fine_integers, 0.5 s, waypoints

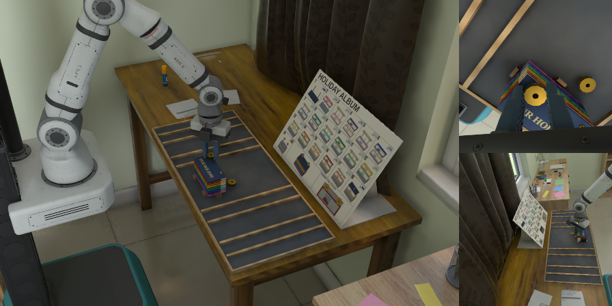R 465 -132 86, 0 0 -100, 71 -70 0, 23. Camera -32 -1389 1112, 32 73 -60, 92 -40 1
46545,-13206,8611,-28945,-12166,17,2332

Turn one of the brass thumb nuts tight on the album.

46554,-13204,8485,-30980,-5139,1,30
